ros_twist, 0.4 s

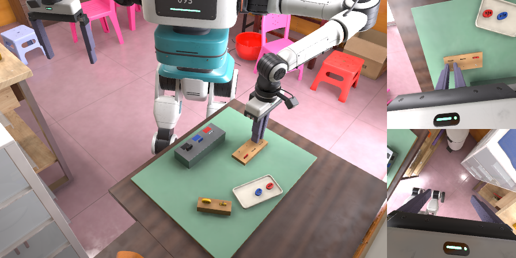R 390 -297 270, 0 0 -100, 0 -100 0, 128. L 398 285 45, 0 0 -100, 84 -55 0, 14. Base. Camera 1078 211 728, -70 -14 -70, -19 98 0

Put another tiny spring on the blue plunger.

right_twist: {linear: {x: 0.000, y: 0.000, z: 0.000}, angular: {x: 0.00, y: 0.00, z: 0.00}}
right_gripper: {position: 0.128}
left_twist: {linear: {x: 0.000, y: 0.000, z: -0.009}, angular: {x: 0.00, y: 0.00, z: 0.00}}
left_gripper: {position: 0.010}
cmd_vel: {linear: {x: 0.000, y: 0.000}, angular: {z: 0.000}}
